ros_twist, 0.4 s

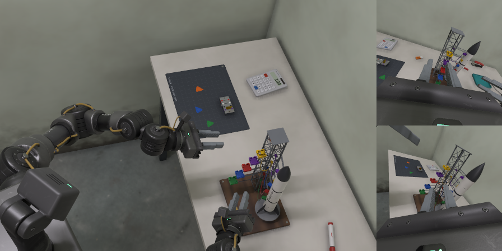R 621 -20 244, 76 62 -21, 60 -53 60, 22. L 649 162 293, 91 -30 -29, -28 -96 10, 32. Base. Camera 82 -436 1553, 34 45 -83, 85 -52 6

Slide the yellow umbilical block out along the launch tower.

right_twist: {linear: {x: 0.069, y: 0.018, z: -0.022}, angular: {x: 0.10, y: -0.32, z: -0.39}}
right_gripper: {position: 0.019}
left_twist: {linear: {x: 0.132, y: -0.138, z: -0.049}, angular: {x: 0.04, y: -0.39, z: 0.00}}
left_gripper: {position: 0.029}
cmd_vel: {linear: {x: 0.000, y: 0.000}, angular: {z: 0.000}}
